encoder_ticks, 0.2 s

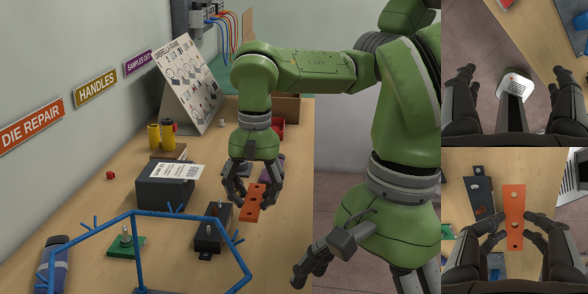R joints -16 -12 36 76 137 123 -3, 442 -93 98, 1 0 -100, -91 41 -1, 28, tips 19 -22 146, 18 22 146, -18 22 146, -18 -22 146. L joints 18 -19 47 86 131 138 -133, 436 297 179, 9 -3 -100, 44 -89 7, 126, tips 18 74 147, 18 -74 147, -18 -74 147, -18 74 147. Torso joints 800. Base. Camera 647 602 522, -18 -90 -40, -98 21 -3
1863,1912,2454,2914,3605,3451,2019,28,19,-22,146,18,22,146,-18,22,146,-18,-22,146,2251,1826,2579,3022,3535,3623,537,126,18,74,147,18,-74,147,-18,-74,147,-18,74,147,800,0,0,2048

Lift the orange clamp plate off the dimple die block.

1831,1896,2424,2930,3633,3408,2076,13,19,-4,140,18,-2,136,-18,-1,137,-18,1,137,2251,1828,2577,3021,3536,3621,538,126,18,74,147,18,-74,147,-18,-74,147,-18,74,147,800,0,0,2048
